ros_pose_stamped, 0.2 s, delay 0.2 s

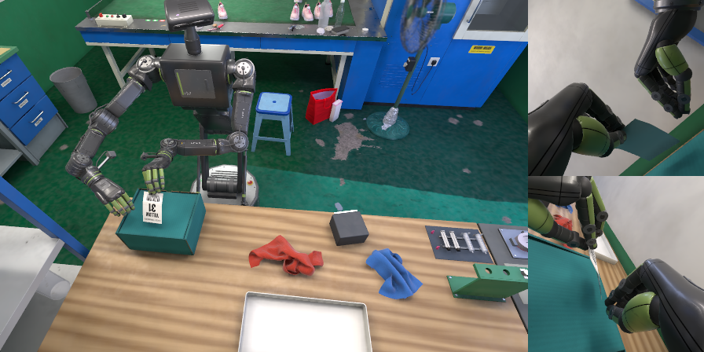R 673 -143 210, 21 35 -91, 47 79 40, 0, tips 15 42 123, 21 51 126, 4 50 125, -13 51 122, -28 53 109. L 622 -63 249, 87 17 -47, -49 14 -86, 0, tips 14 -40 124, 19 -50 125, 4 -50 125, -12 -46 121, -28 -48 109. Base. Camera 1172 391 1045, -63 -5 -77, -7 100 0
right_pose: {position: {x: 0.6727, y: -0.1428, z: 0.2095}, orientation: {x: 0.259, y: 0.944, z: 0.199, w: 0.057}}
right_gripper: {position: 0.0000}
right_thumb: {thumb_x: 0.0145, thumb_y: 0.0423, thumb_z: 0.1230}
right_index: {index_x: 0.0214, index_y: 0.0515, index_z: 0.1259}
right_middle: {middle_x: 0.0038, middle_y: 0.0497, middle_z: 0.1249}
right_ring: {ring_x: -0.0126, ring_y: 0.0506, ring_z: 0.1219}
right_little: {little_x: -0.0280, little_y: 0.0529, little_z: 0.1087}
left_pose: {position: {x: 0.6221, y: -0.0629, z: 0.2491}, orientation: {x: -0.594, y: 0.617, z: -0.282, w: 0.433}}
left_gripper: {position: 0.0000}
left_thumb: {thumb_x: 0.0145, thumb_y: -0.0399, thumb_z: 0.1240}
left_index: {index_x: 0.0186, index_y: -0.0496, index_z: 0.1252}
left_middle: {middle_x: 0.0041, middle_y: -0.0503, middle_z: 0.1254}
left_ring: {ring_x: -0.0123, ring_y: -0.0464, ring_z: 0.1211}
left_little: {little_x: -0.0280, little_y: -0.0485, little_z: 0.1094}
base: {forward: 0.0000, left: 0.0000, turn_left: 0.000}

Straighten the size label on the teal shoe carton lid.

right_pose: {position: {x: 0.6740, y: -0.1354, z: 0.2080}, orientation: {x: 0.259, y: 0.944, z: 0.199, w: 0.057}}
right_thumb: {thumb_x: 0.0150, thumb_y: 0.0434, thumb_z: 0.1222}
right_index: {index_x: 0.0216, index_y: 0.0492, index_z: 0.1251}
right_middle: {middle_x: 0.0038, middle_y: 0.0492, middle_z: 0.1247}
right_ring: {ring_x: -0.0126, ring_y: 0.0505, ring_z: 0.1219}
right_little: {little_x: -0.0280, little_y: 0.0529, little_z: 0.1088}
left_pose: {position: {x: 0.6179, y: -0.0638, z: 0.2278}, orientation: {x: -0.619, y: 0.594, z: -0.284, w: 0.429}}
left_thumb: {thumb_x: 0.0180, thumb_y: -0.0612, thumb_z: 0.1151}
left_index: {index_x: 0.0193, index_y: -0.0368, index_z: 0.1203}
left_middle: {middle_x: 0.0047, middle_y: -0.0437, middle_z: 0.1219}
left_little: {little_x: -0.0280, little_y: -0.0484, little_z: 0.1094}
